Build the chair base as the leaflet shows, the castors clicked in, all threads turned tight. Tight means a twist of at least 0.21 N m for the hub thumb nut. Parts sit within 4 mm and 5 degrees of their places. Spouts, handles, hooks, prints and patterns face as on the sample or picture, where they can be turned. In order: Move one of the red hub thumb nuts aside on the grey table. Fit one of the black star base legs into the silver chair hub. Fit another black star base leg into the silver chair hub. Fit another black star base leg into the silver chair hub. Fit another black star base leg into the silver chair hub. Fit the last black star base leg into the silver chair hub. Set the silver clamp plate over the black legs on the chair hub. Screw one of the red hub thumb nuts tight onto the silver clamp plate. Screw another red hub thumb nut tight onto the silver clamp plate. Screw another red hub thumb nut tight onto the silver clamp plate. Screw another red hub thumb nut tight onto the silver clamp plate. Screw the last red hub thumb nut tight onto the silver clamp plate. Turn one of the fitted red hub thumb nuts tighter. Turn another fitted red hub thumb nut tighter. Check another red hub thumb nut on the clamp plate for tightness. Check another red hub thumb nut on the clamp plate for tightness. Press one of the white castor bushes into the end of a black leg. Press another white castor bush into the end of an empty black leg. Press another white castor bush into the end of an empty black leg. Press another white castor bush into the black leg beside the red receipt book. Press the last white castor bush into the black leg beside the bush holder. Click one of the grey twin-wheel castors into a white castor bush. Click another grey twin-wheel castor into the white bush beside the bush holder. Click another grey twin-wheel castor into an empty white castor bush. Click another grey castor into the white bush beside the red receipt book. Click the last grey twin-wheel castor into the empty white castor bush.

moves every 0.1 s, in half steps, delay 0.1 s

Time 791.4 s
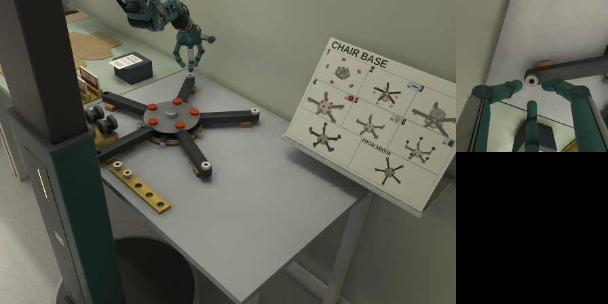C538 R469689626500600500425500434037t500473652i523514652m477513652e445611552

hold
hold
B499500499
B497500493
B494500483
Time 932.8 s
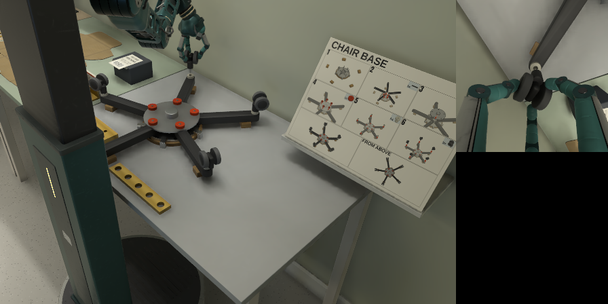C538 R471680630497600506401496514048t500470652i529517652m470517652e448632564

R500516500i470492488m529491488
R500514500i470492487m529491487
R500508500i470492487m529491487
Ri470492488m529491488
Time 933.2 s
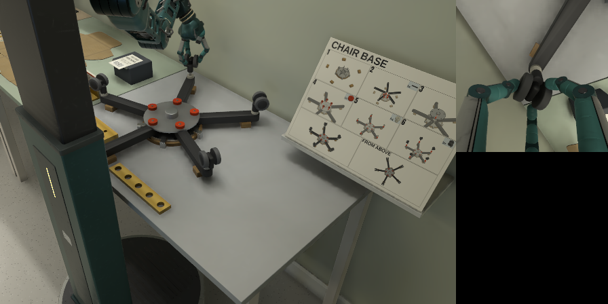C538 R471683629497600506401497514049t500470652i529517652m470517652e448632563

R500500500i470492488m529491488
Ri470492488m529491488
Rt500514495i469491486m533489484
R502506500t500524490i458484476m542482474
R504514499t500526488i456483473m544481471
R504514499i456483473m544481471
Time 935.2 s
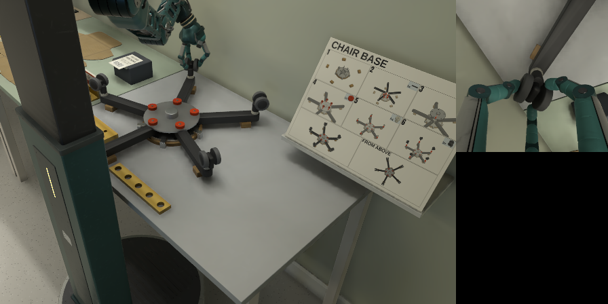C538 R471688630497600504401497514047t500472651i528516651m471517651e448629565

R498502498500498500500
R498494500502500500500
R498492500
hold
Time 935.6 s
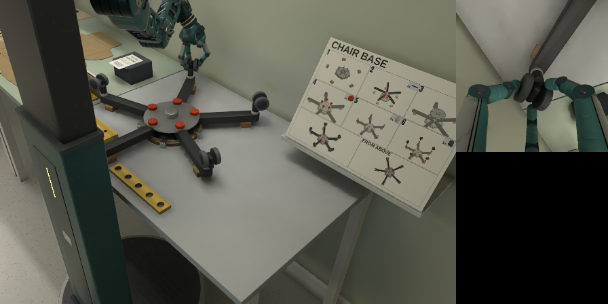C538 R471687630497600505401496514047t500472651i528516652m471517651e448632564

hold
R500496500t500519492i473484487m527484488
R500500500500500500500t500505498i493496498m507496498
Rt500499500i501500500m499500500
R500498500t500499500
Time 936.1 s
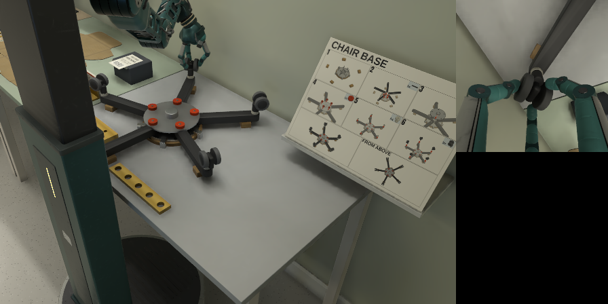C538 R471687630497600505401496514049t500471651i529517652m470518652e448631564

R500486500t500499500i501500500m499500500
R500470498t500498500i501501500m499501500
R495448485t500493500i503502500m497502500
R490440465498500498500t500493501
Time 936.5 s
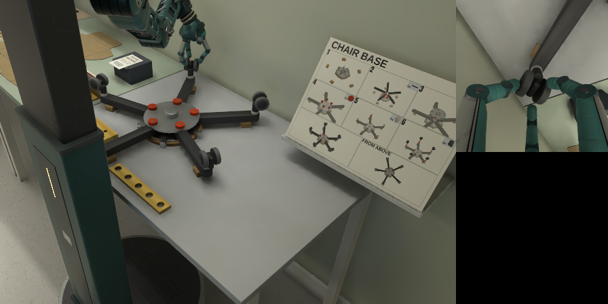C538 R471683629497600505401496514053t500468651i531518652m468518652e448631564

R487462441493500495500t500494501
R483496426491500496500
R487522443493500497500i501501500
R494530473
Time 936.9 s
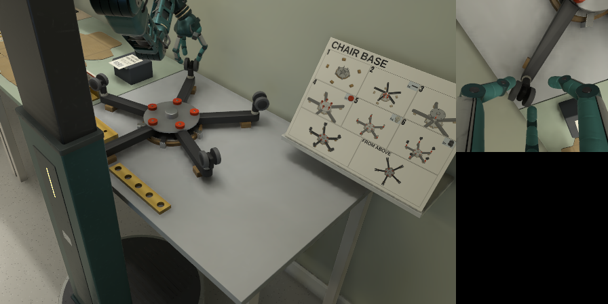C538 R468677617499600501401499514062t500461652i534519652m466520652e446639558

R498520492
hold
hold
hold
hold
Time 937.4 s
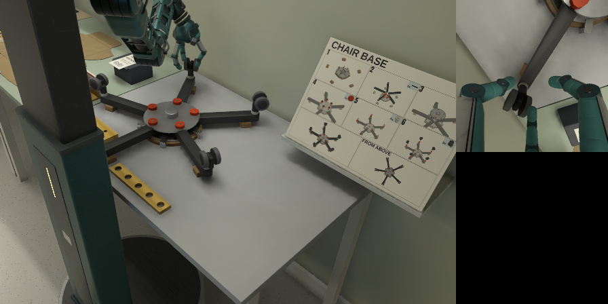C538 R468680615500600500401500514062t500461652i534520652m466520652e445642554

R500492500e500490502
R500478500e500476502
R500462500e500462502
R500450500e498456502
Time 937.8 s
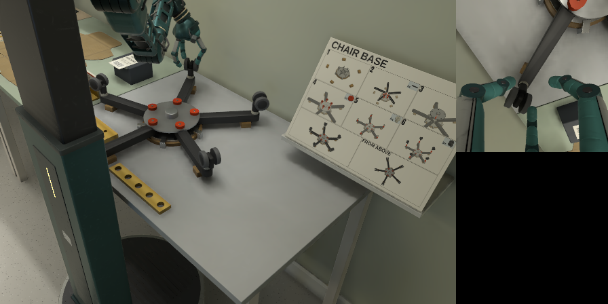C538 R468677615500600500401500514062t500461652i534520652m466520652e445640555

R500444500e499454504
R500452500e498456502
R500460500e500458500
R500462500e500458500
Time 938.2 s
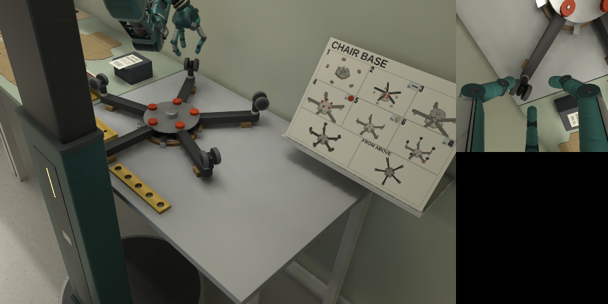C538 R468666615500600500401500514062t500461652i534520652m466520652e445630555

R500458500e500458500
R500458500e500458500
R500462500e500458500
R500472500e499460496
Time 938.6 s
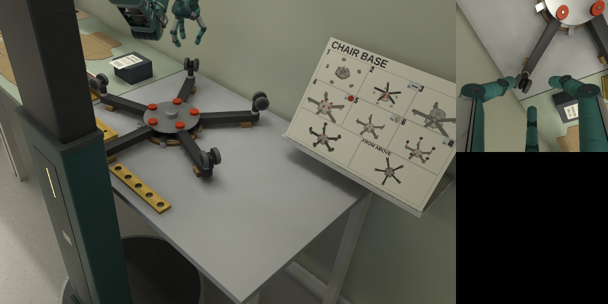C538 R468657615500600500401500514062t500461652i534520652m466520652e445621555

R500486498
hold
hold
hold
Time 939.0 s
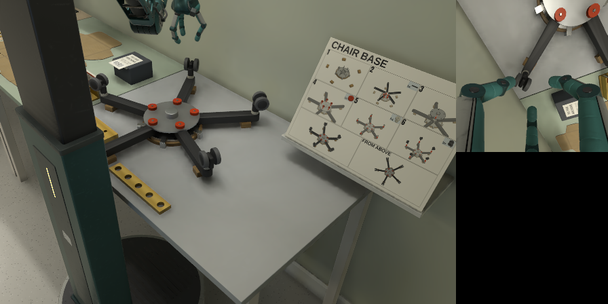C538 R468655615500600500401500514062t500461652i534520652m466520652e445616554

hold
R495504485500496500500t500501500i499499500m501500500
R484512467500492500500t500503500i496498500m503498500
R473522443500486500500t500511498i487492497m513493497
R464528424500480500500t500502500i497498500m502499500
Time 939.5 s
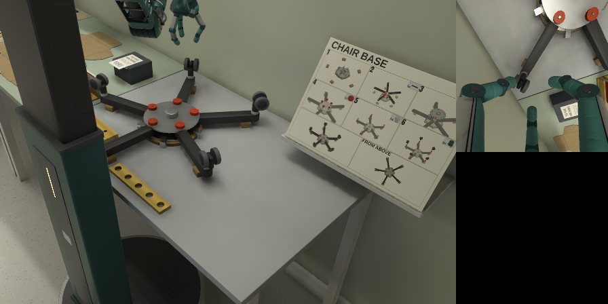C538 R466656612500600500401500511060t500462652i533519652m466519652e445619551

R460534413500476498500t500497501i503502501m498501501
R459536409498474498500t500494501
R459538407498472500500
R459538409498472502500
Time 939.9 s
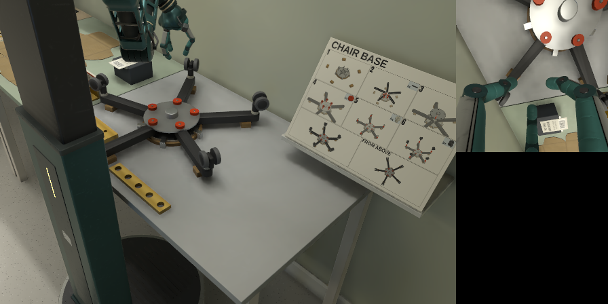C538 R458663594501600500400501495056t500463653i531518653m469518652e440631533

R457538409500472500500
R457536407500472500500
R457536407498470500500
R459536409498466500500
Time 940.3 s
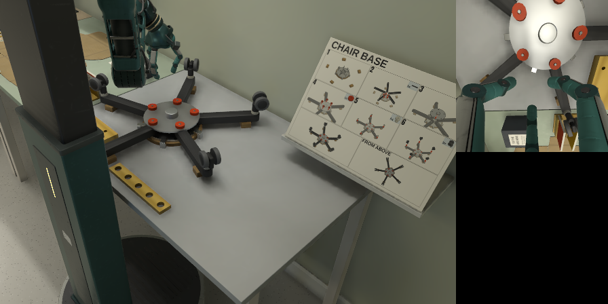C538 R449671575501600501403501474059t500462652i533519653m468519652e439638509

R459538409500464502500
R459536411500464502500
R461534417500464500500
R464532424498464500500
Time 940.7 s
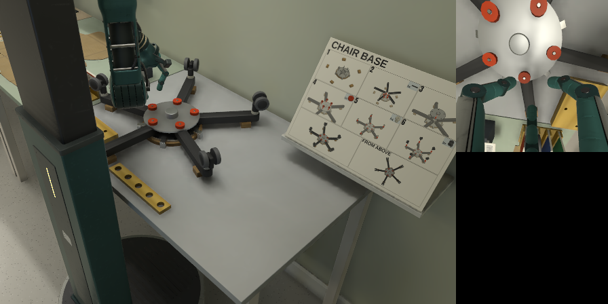C538 R440679555500600500413501450059t500462652i533519653m468519652e444639485

R468528429498462502500
R469526435498462502500
R472524441500462502500
R476522446500462500500
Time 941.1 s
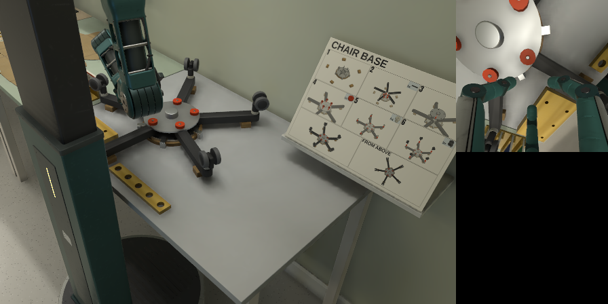C538 R433685540500600500431500428059t500462652i533519653m468519652e456635472

R476520450498464500500
R477520454498464502500
R480518457498464502500
R483514463500466500500
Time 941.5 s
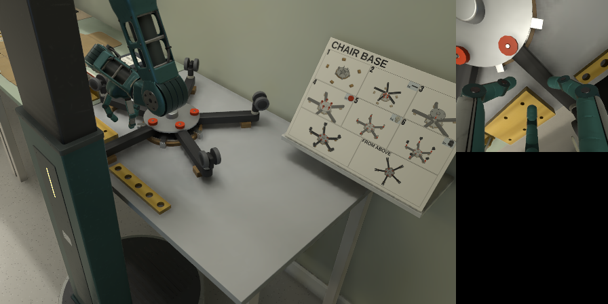C538 R428689529500600500453500412059t500462652i533519653m468519652e471630472

R487510470500472500500
R491508479498478500500
R493504489498488500500
R497502497
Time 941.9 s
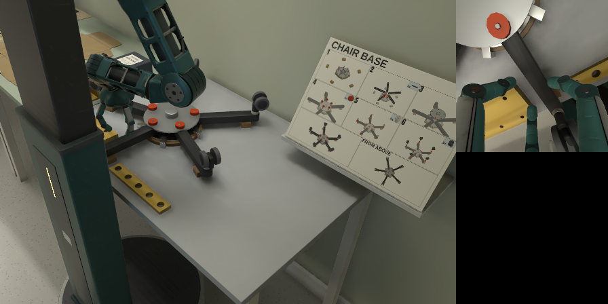C538 R425692522500600500473500404059t500462652i533519653m468519652e480628479

hold
hold
R502508498
R501520496500500502500
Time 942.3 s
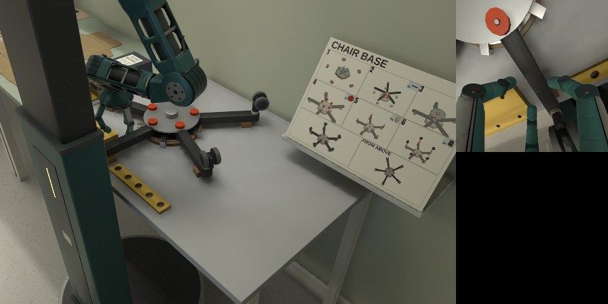C538 R425692522500600500474500403059t500462652i533519653m468519652e480628479

R502538498
R502548500
R500542500
R500530500
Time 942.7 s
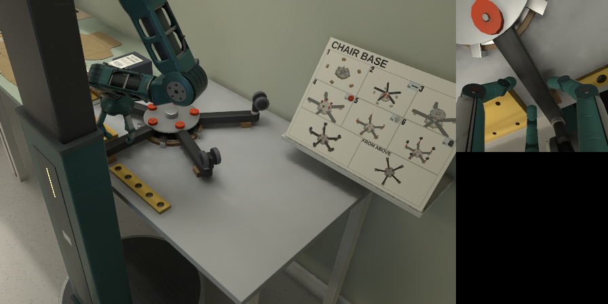C538 R425699521500600500474500403059t500462652i533519653m468519652e480628480

R498516500
hold
hold
hold
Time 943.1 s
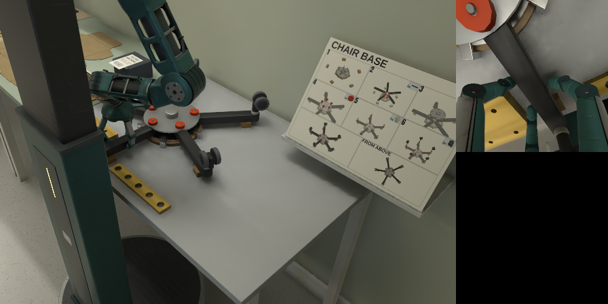C538 R425703521500600500474500403059t500462652i533519653m468519652e479629480

Rt500505500i495497500m505497500
Rt500511500i490494500m510494500
Rt500512500i489494500m510494500
Rt500501500i498499499m501499500
Rt500503498i491495496m506496497
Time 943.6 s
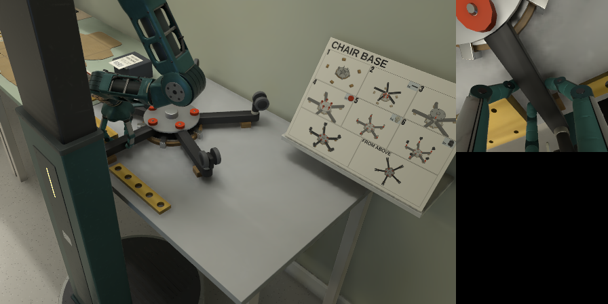C538 R425703521500600500474500403044t500471653i528516654m474515653e479629480

Rt500507496i484491493m512493494
Rt500509496i483490493m514493494
Rt500509497i481489492m514492494
Rt500509497i479488490m514492493
Rt500508497m514493494
Ri480489491m513494494
R503498497m513494494
R503498497500498500500m513495494
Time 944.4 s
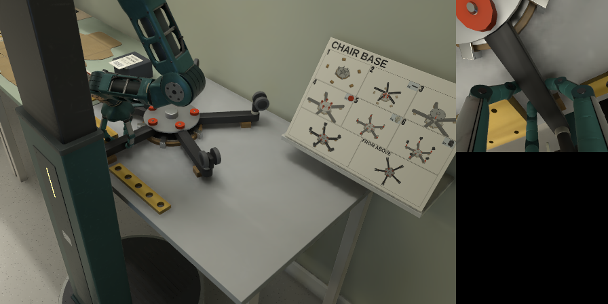C538 R424703522500600500474500403039t500474650i528516653m478513651e479629480

R505498497i479488490m513495494
Rm513495494
Ri480488491m513495495
Rm514496495
Rm514496495
Rm514496494
Rt500506498m514497494
R505500497500498498500m514497494
R507500494500496498500m514497494
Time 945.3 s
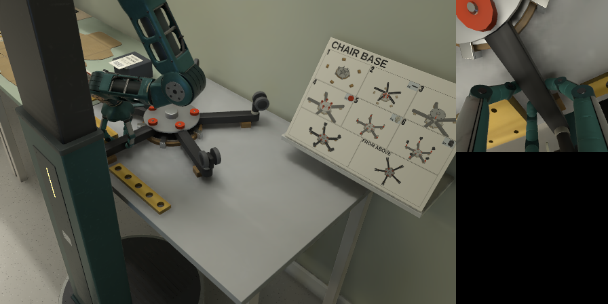C538 R425703521499600500475500403039t500474650i528516653m478513651e480628480

Rm514498494
Ri479488490m515498494
R507498494500498500500t501506498m515498495
Rt501506498m515498495
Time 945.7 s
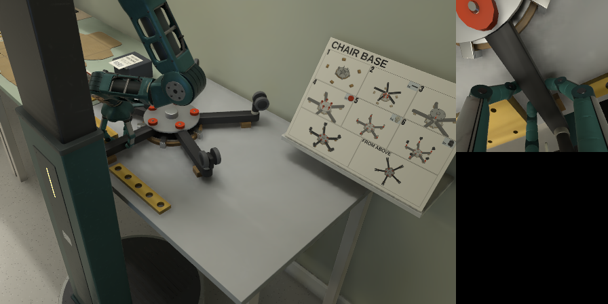C538 R425703521500600500476500403039t500475650i528516653m478513651e480628481

Rt501506498m515498495
Rm515498494
Rm515499494
Rm515499494
R509500494500496498500t501505498m515499495
R510500492500494498500t501505498m515499495
Rt501505498m515500495
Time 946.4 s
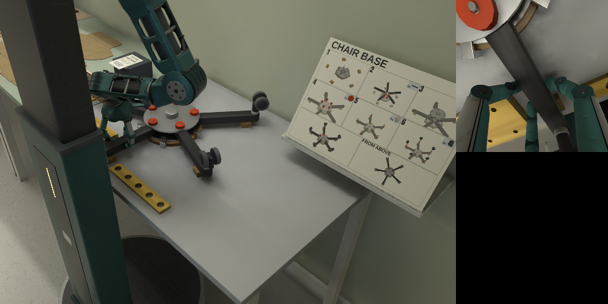C538 R425703521499600501476500403039t500475651i528516652m478513651e480628481

Rt501505498m515500495
Rt501504498m515500495
Rt501504498m515500495
Rt501504498m515500495
Rt501504499m515501495
Rt501512495i465480479m524495489
R512500491t501518492i459477471m531491483
R514500489t501518491i459477470m531490482
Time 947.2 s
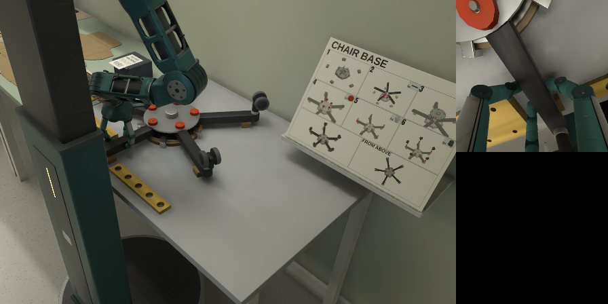C538 R425703521499600501477501403038t500476650i528516652m478513651e481628481

Rt501516492i461478473m531491482
R516498488t501515492i463479475m531491482
Rt501515493m531492483
Rt500519490i464479477m529483480
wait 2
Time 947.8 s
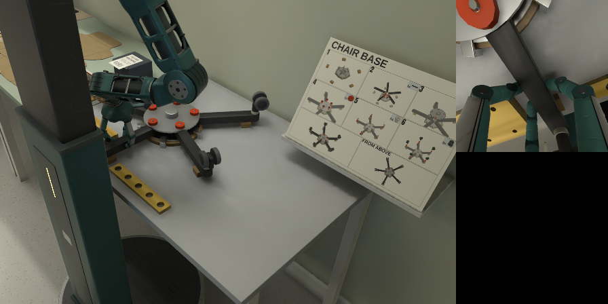C538 R424703521499600501478501403036t500478649i528516652m479512650e481628481

R514498489
R512498491
R510498492500500500500
R507498494
R505500497
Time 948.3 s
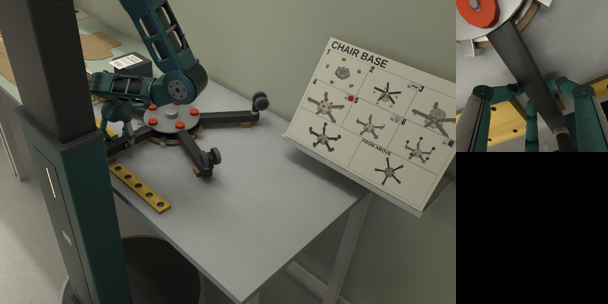C538 R424703521498600501477501403034t500479648i529517652m480511650e481628481

R503500497t500515492m526485482
hold
hold
R502500498t500507497i479488492m513493493
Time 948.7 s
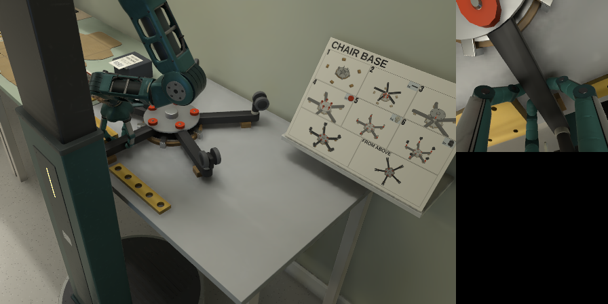C538 R424703522499600501477501403032t500481648i530517652m482510649e480628481

R500500500t500499500i499500500m501500500
R500500500500500502500i501500500m499501500
Rt500498500m498501500
R500500500t500498500i500500499m498501500
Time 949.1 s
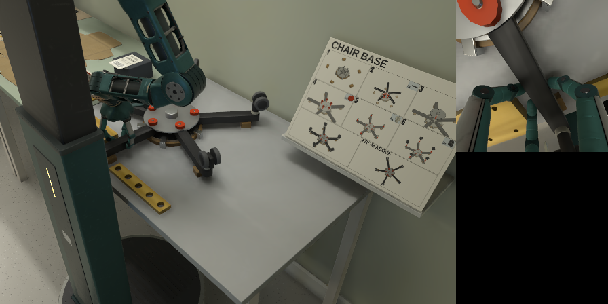C538 R424703522498600501477501403036t500480648i532519653m481511649e480628480

R500496500t500497500i501500500m497501500
R500486500t500486503i506504500m488507502
R500476500t500481504i509505500m482511502
R500456500i507504500m485508502
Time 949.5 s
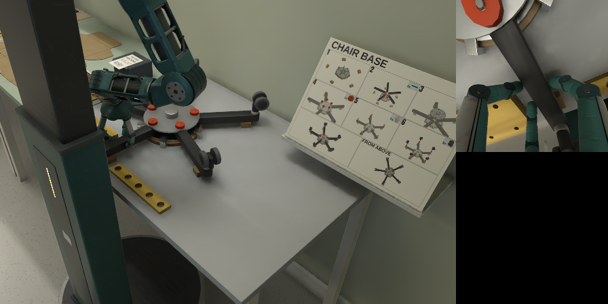C538 R424702522498600501477501403050t500471650i536521653m474515651e480628480

R502438502i502501500m493504501
R510424506500500498500t500497501i498499500
R516418515i496498500
R519428520t500499500
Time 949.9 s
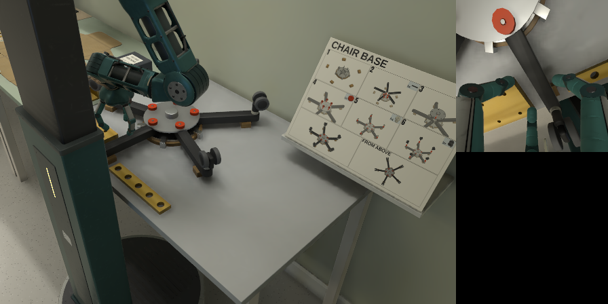C538 R425688523499600501477501403069t500459652i539523653m464521652e481627478

R521442520500500498500t500499500
R518462514
R511476512500500498500
R506490507
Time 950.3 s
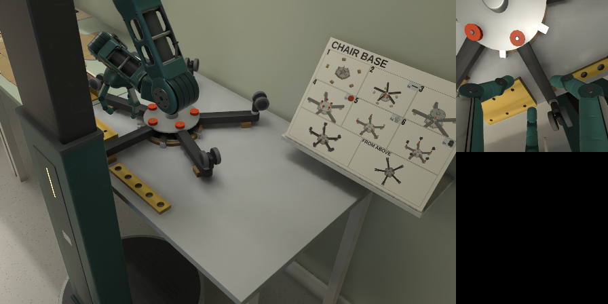C538 R429677526499600501477501403068t500458652i537521653m464521652e476626467

hold
R500500500
hold
hold
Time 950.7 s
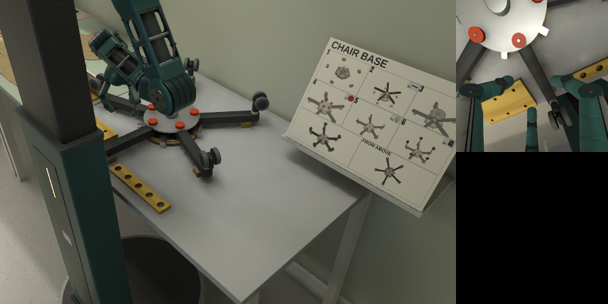C538 R429676527500600500477500403068t500458652i537521653m464521652e474627466

hold
hold
hold
hold
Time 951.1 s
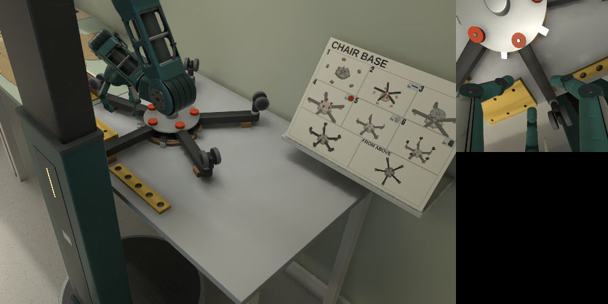C538 R429676527500600500477500403068t500458652i537521653m464521652e474627466

hold
hold
hold
hold
